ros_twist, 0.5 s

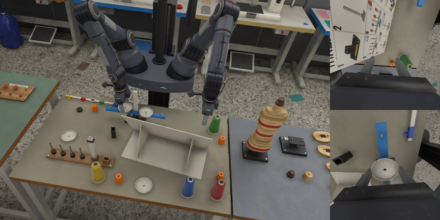R 320 -135 97, 0 14 -99, -100 0 0, 77. L 458 296 237, 0 0 -100, -100 0 0, 60. Base. Camera 1323 175 1099, -71 -6 -70, -14 99 6

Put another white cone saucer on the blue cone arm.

right_twist: {linear: {x: 0.000, y: 0.000, z: -0.023}, angular: {x: 0.00, y: 0.00, z: 0.00}}
right_gripper: {position: 0.071}
left_twist: {linear: {x: 0.000, y: 0.000, z: 0.000}, angular: {x: 0.00, y: 0.00, z: 0.00}}
left_gripper: {position: 0.060}
cmd_vel: {linear: {x: 0.000, y: 0.000}, angular: {z: 0.000}}
